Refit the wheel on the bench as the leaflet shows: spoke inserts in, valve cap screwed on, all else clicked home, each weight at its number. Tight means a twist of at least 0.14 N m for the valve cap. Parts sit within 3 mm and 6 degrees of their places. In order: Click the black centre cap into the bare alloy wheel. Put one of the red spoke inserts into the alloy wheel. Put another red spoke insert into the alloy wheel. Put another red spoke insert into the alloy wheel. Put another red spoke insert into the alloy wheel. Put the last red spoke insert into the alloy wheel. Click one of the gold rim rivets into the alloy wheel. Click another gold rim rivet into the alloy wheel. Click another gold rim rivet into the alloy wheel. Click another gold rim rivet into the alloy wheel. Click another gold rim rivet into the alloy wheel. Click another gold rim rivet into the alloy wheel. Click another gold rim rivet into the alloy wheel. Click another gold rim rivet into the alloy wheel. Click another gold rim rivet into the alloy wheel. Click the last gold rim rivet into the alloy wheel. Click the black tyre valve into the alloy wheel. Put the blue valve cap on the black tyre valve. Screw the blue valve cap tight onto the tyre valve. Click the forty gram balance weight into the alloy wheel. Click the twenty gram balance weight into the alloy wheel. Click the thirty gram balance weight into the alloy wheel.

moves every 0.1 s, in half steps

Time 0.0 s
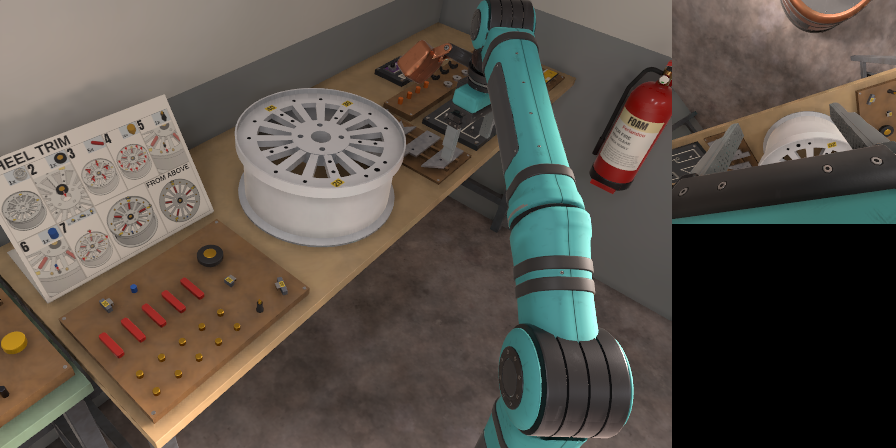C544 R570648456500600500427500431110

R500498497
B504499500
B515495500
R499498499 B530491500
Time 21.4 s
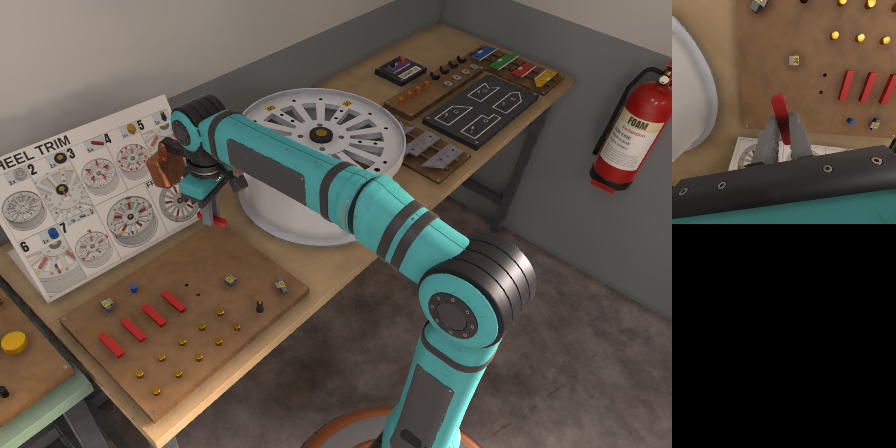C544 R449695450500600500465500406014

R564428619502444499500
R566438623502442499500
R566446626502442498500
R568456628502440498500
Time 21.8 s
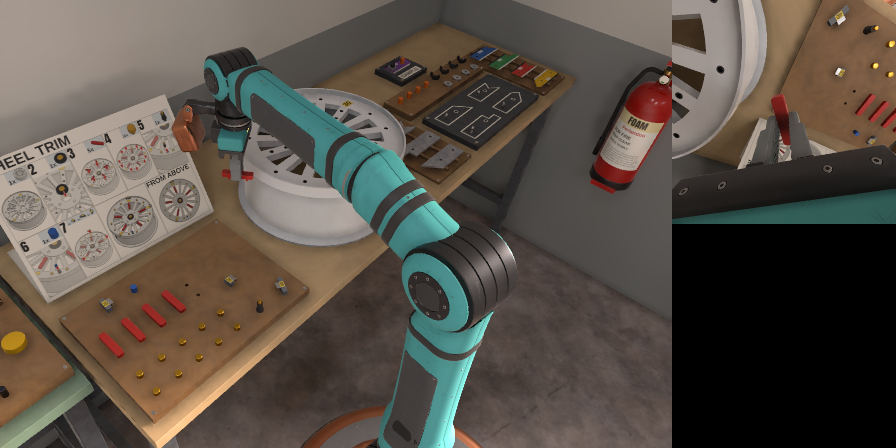C544 R460683472499600500500500400014

R570466632500440498500
R569482629500440498500
R564498622500444498500
R554522601502452499500
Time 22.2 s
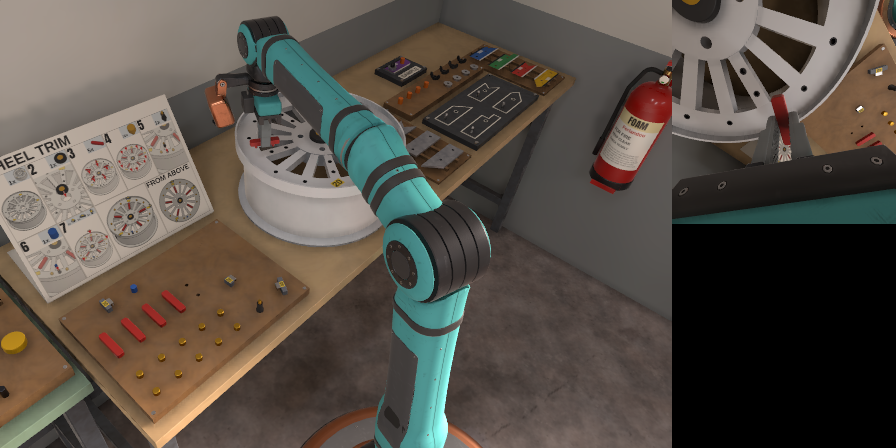C544 R472679494499600499536500407014

R541538578503464499500
R524544547503478499500
R513540523501488498500
R505526507
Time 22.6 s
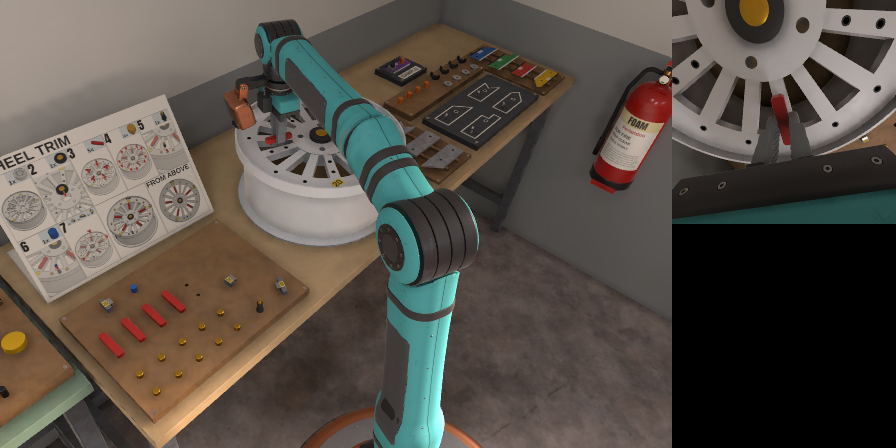C544 R478687505500600500551500414014

hold
hold
hold
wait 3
R499496495
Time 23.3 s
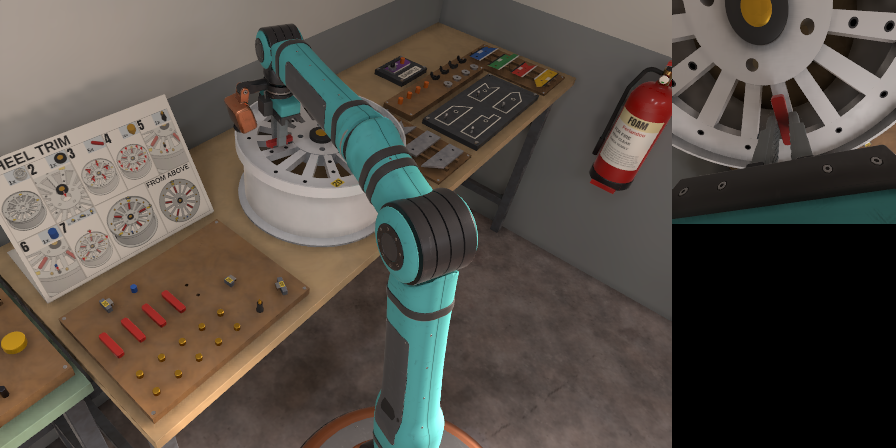C544 R478688506500600500552500414014

hold
hold
hold
hold
R499506497
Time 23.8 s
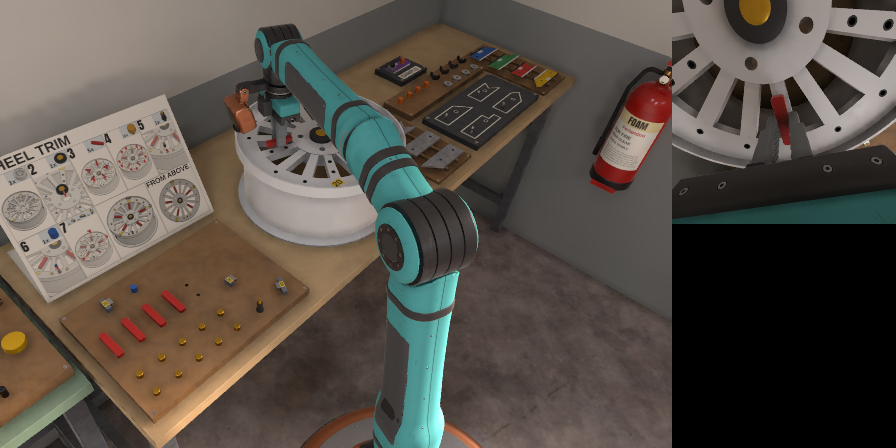C544 R478688505500600500552500414014

R500514496
R500520496
R502520497
R501514498
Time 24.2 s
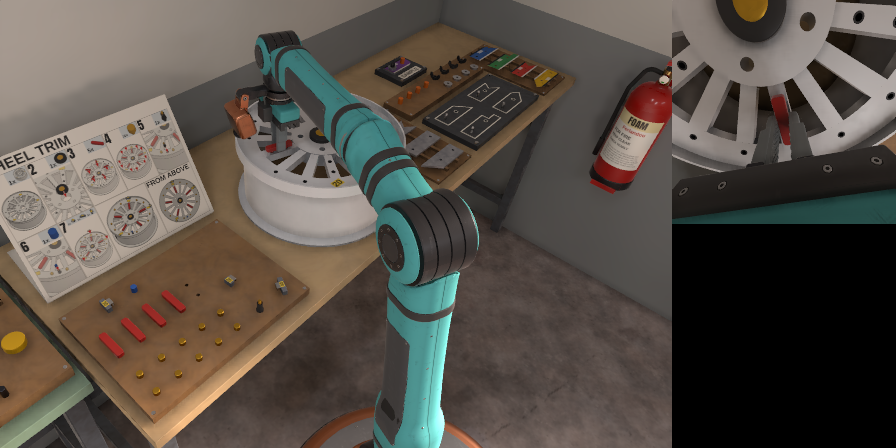C544 R478692505500600500552500414014

R501508498
R499504497
hold
hold
R501498498500500500514
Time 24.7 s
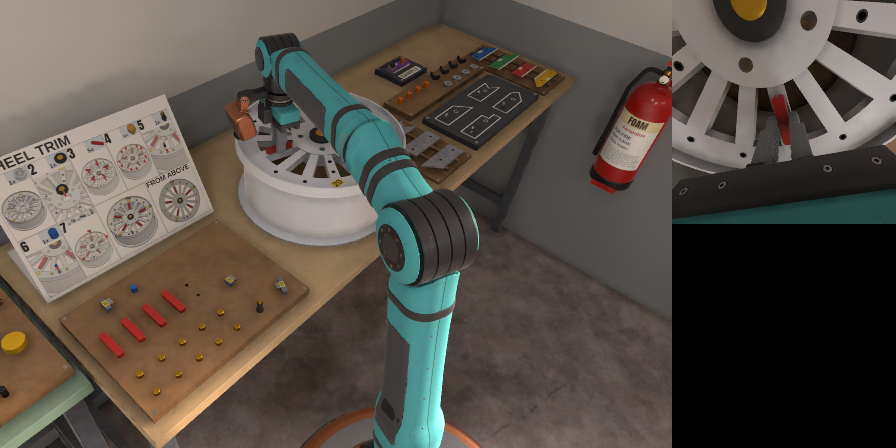C544 R478693505500600500552500414014

R501496498
R501494498
R499490497
R499482497
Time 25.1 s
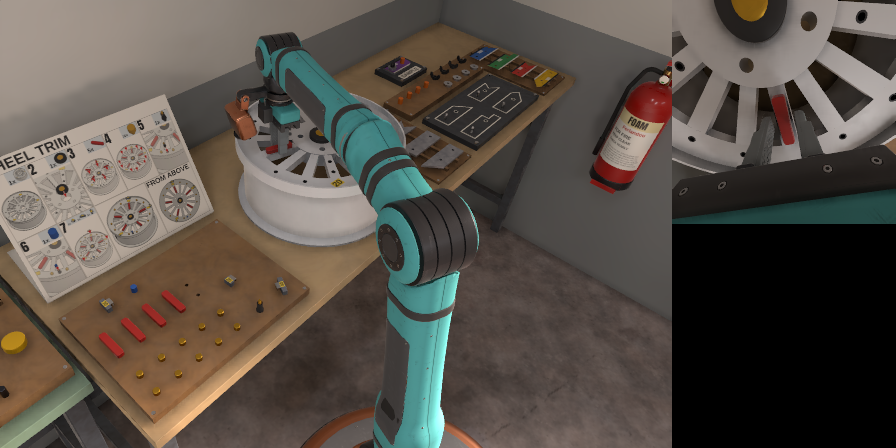C544 R478692505500600500552500414028

R499472495
R491458480500508500500
R478450459502516501500
R458456422502532501500
